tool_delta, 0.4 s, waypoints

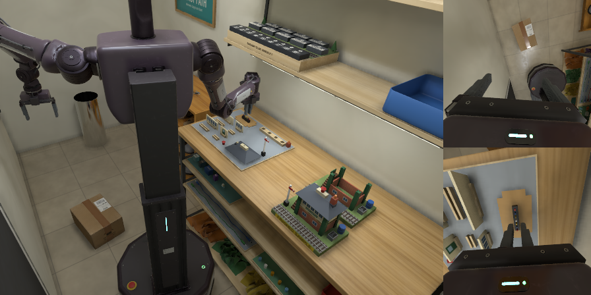R 195 871 1539, 0 100 1, 85 -1 53, 15. L -795 768 1238, 0 100 0, 95 0 31, 110. Base. Camera 941, 3 59 81, 100 -5 0

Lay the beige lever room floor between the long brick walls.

R507499506500500499500 L499500500500500500500 B500500500
